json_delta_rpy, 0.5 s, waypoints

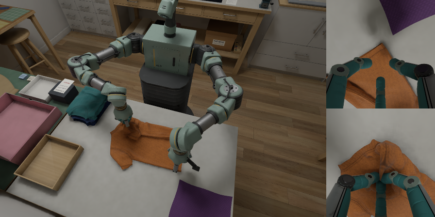R 481 -114 59, 0 0 -100, -17 98 0, 0, tips 0 -10 143, 6 4 142, -4 3 141. L 618 212 85, 0 0 -100, 100 0 0, 37, tips 0 27 147, 23 -13 147, -23 -13 147. Base. Camera 886 226 863, -56 -17 -81, -29 96 0

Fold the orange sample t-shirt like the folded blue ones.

{"right": {"position": {"x": -4.9, "y": -2.8, "z": 6.0}, "rotation": {"roll": 0.0, "pitch": -0.1, "yaw": 0.0}, "grip": 0.15, "thumb": {"thumb_x": 0.0, "thumb_y": 21.9, "thumb_z": -14.4}, "index": {"index_x": -25.0, "index_y": -16.0, "index_z": -22.2}, "middle": {"middle_x": 23.0, "middle_y": -14.1, "middle_z": -20.4}}, "left": {"position": {"x": 0.1, "y": -0.1, "z": -0.1}, "thumb": {"thumb_x": 0.0, "thumb_y": 0.1, "thumb_z": 0.0}, "index": {"index_x": -0.7, "index_y": -0.2, "index_z": -0.1}, "middle": {"middle_x": -0.1, "middle_y": -0.2, "middle_z": 0.0}}, "base": {"forward": 0.0, "left": 0.1, "turn_left": 0.0}}
